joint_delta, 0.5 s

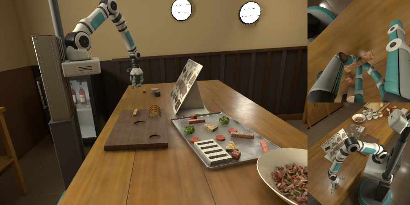R joints -40 46 105 0 28 56, 456 329 51, 0 0 -100, 96 -29 0, 15, tips 0 -15 146, 101 -33 139, 9 13 146, -9 13 147, -100 -32 140. Torso joints 878. Base. Camera 163 -1274 402, 24 92 -30, 96 -27 -7

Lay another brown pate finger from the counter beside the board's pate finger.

R453410619500474547485t500508496i493502504m498494497r504492496l502501501 B500500500
